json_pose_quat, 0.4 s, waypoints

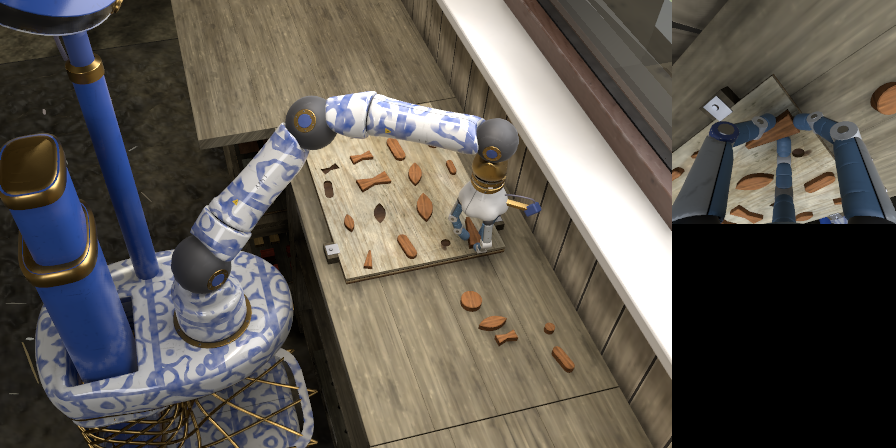R 583 -68 836, 0 1 -100, -91 -41 0, 24, tips 0 -20 147, 18 11 146, -17 9 147. Base. Camera 90 -921 1943, 16 64 -75, 97 -25 0
{"arm": {"position": [0.583, -0.068, 0.836], "rotation": [0.003, -0.839, 0.545, 0.001], "gripper": 0.024, "thumb": [0.000, -0.020, 0.147], "index": [0.018, 0.011, 0.146], "middle": [-0.017, 0.009, 0.147]}, "base": [0.000, 0.000, 0.000]}

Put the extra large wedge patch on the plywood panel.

{"arm": {"position": [0.583, -0.068, 0.831], "gripper": 0.023, "thumb": [0.000, -0.019, 0.146], "index": [0.019, 0.010, 0.148]}}
